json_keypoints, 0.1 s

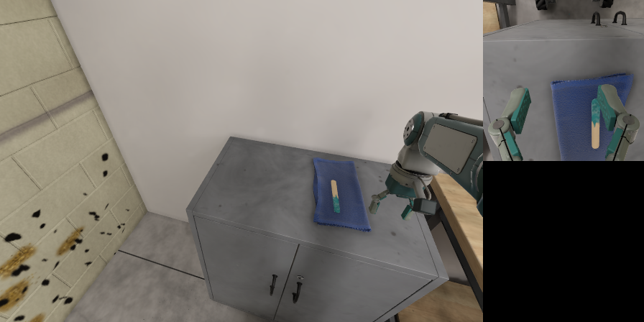R 406 -64 194, -17 0 -99, -2 100 0, 57. Base. Camera 23 178 612, 73 21 -65, 28 -96 0
{"arm": {"points": [426.9, -63.0, 312.5, 407.2, -102.0, 194.3, 405.6, -25.3, 194.2]}, "base": [0.0, 0.0, 0.000]}

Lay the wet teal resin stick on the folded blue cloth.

{"done": true}
